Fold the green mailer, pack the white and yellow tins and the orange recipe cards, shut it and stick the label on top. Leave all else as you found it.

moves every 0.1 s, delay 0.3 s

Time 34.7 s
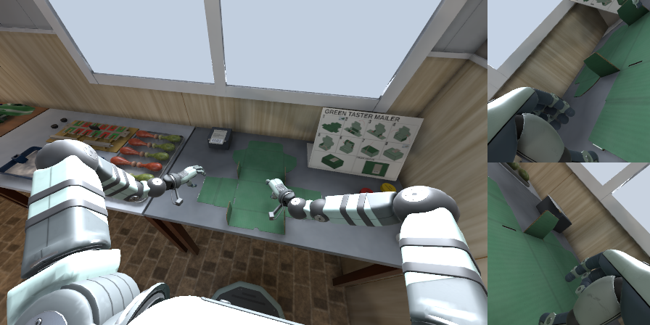C550 R529664351485591539468458585032t513509604i512570605m505537562r492534556e591582287 L450664361526591533443542430049t513492604i518430606m504430605r490430602e411570307

L508505497
R501501498 L512501497
L509499498
hold
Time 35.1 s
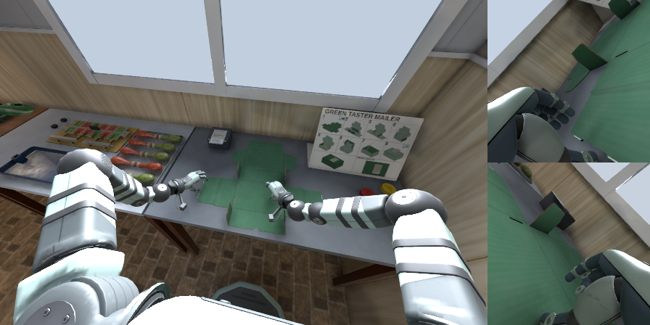C550 R529668351485591539468458585031t513509604i512570605m505537562r492534556e590585287 L452670361527591533443542430048t512491604i518430606m504430605r490430602e413577309

L502498499t503500501
Rt500498500 L502496499
L502493499t504499501
L503489499
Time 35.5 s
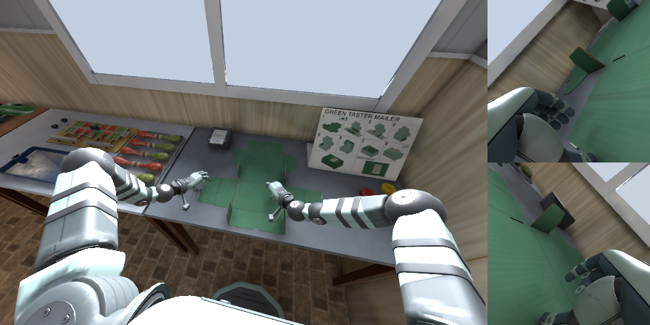C550 R529668351485591539468458585031t513510604i512570605m505537562r492534556e589586288 L454670361526591533443542430049t510492604i518430606m504430605r490430602e414577310

L505484498t504498500
Rt500498501 L507481498t505497500
L511479497t505496500
L515479496t506495500
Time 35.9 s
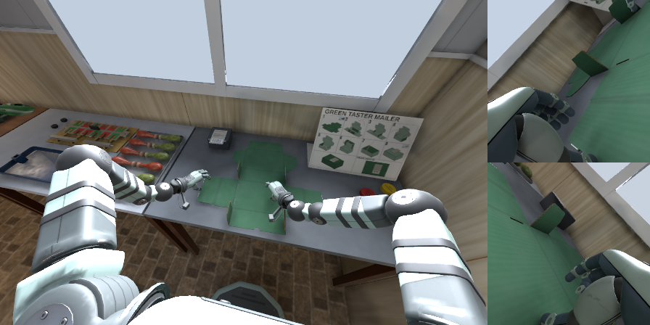C550 R529668351485591539468458585032t512509604i512570605m505537562r492534556e590585287 L454667361526591533443542430051t511493605i518430606m504430605r490430602e413574309

Rt502498500 L519480496
Rt503498500 L521482496t506494500
L519487497t506494500
Rt504498500 L513493498501500499500t506494500
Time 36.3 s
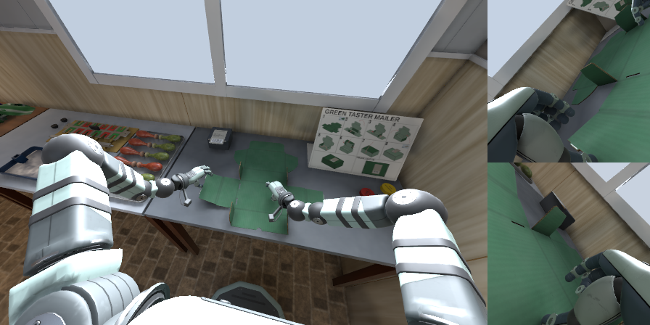C550 R530668351485591539468458585032t510509605i512570605m505537562r492534556e590585288 L459659360526591533443542430051t511493605i518430606m504430605r490430602e414566309

L499497499503501497500t501499500
L486498501505503495500t497502500
Rt503498500 L478499502506504494500t496503500
L478500501507504494500
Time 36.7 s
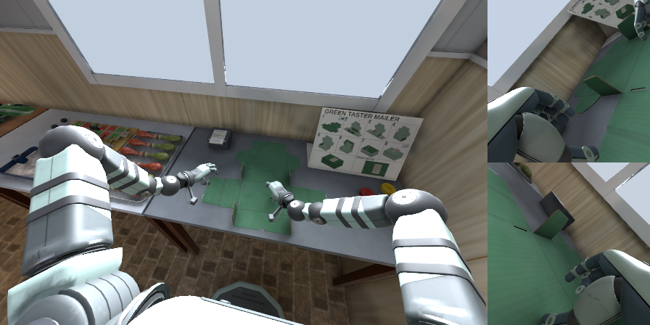C550 R529668351485591539468458585032t512509605i512570605m505537562r492534556e589585287 L465654359527590534443543430045t516488605i518430606m504430605r490430602e416561309

Rt503498500 L480506500508504493500
L483512499508505493500
Rt503497500 L483515498508505493500t500501500
R500501499 L484514497507504493500e490540490
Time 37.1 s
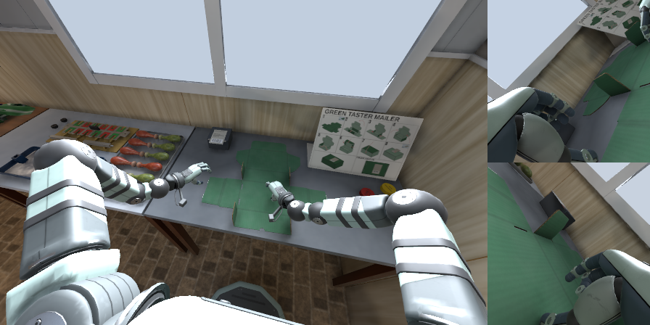C550 R529668351485591539468458585032t513509604i512570605m505537562r492534556e590585287 L456655360539583541444556440048t513490605i518430606m504430605r490430602e408572306

L489508497505503496500e492526491
L496502498
hold
hold
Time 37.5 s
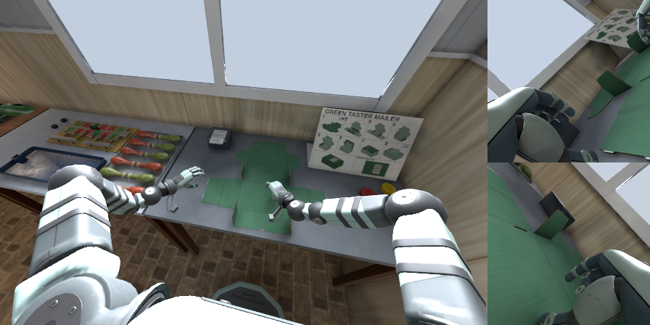C550 R529668351485591539468458585032t513509604i512570605m505537562r492534556e590585287 L450660360548575545446566448048t513491605i518430606m504430605r490430602e405584303

Rt501498500
L501500499499499500500
R500503498t501498501 L505504500496497503500
R500504499t501498501 L510508501492495507500
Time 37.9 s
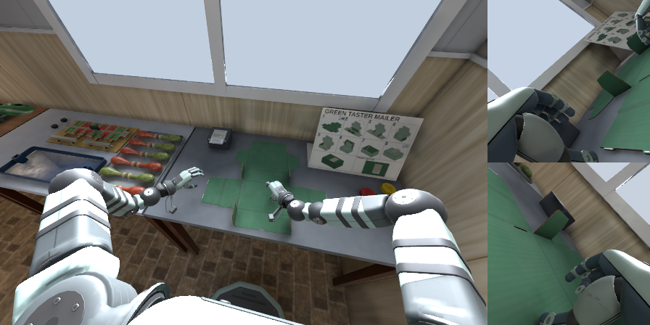C550 R529668351485591539468458585032t514509604i512570605m505537562r492534556e589585287 L449660360549574546445567450048t513491605i518430606m504430605r490430602e404586302

R501504499t501498501 L512509501490494509500
L511510501490493509500
L511511501490493509500
Rt501497500 L510511500491494509500
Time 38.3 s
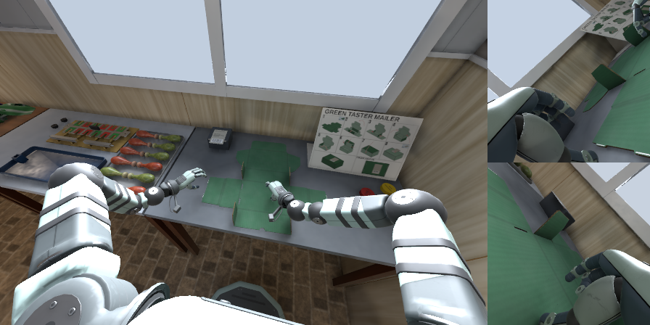C550 R529668351485591539468458585032t513509605i512570605m505537562r492534556e590585288 L452663360542581542444559442048t513491605i518430606m504430605r490430602e406583304

L507510500495497506500
L506510499498499502500
L508506498
Rt500497500 L511501498
